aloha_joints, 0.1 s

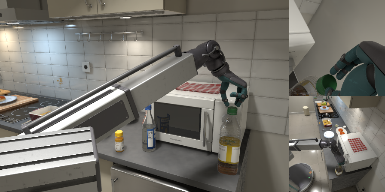R joints 72 109 235 -19 -77 30, 242 -757 296, 0 0 -100, -23 -97 0, 24, tips 15 28 122, 24 67 123, 7 67 123, -9 32 78, -18 33 69. Torso joints 672. Camera -474 -201 565, 93 -26 -27, -28 -96 -2
[1.260, 1.905, 0.235, -0.334, -1.342, 0.528, 0.25, 0.015, 0.028, 0.122, 0.024, 0.067, 0.123, 0.007, 0.067, 0.123, -0.009, 0.032, 0.078, -0.018, 0.033, 0.069, 0.672]

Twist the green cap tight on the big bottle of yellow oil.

[1.259, 1.888, 0.231, -0.336, -1.327, 0.535, 0.25, 0.015, 0.028, 0.122, 0.024, 0.067, 0.123, 0.007, 0.067, 0.123, -0.009, 0.032, 0.076, -0.018, 0.033, 0.069, 0.672]
